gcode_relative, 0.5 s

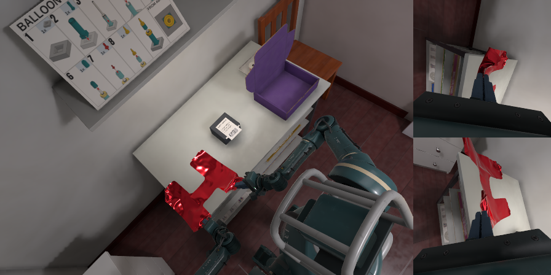R 403 -11 94, 65 46 -60, 68 1 74, 2. L 402 206 92, 73 7 -68, 69 0 73, 2. Base. Camera 128 152 1247, 43 -19 -88, -70 -68 -20

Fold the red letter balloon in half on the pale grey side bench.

T1 G91 G1 X27.1 Y4.7 Z37.9 A0.0 B11.5 C0.8 S0.0
T2 G91 G1 X24.9 Y2.3 Z37.3 A0.0 B11.3 C0.4 S0.0
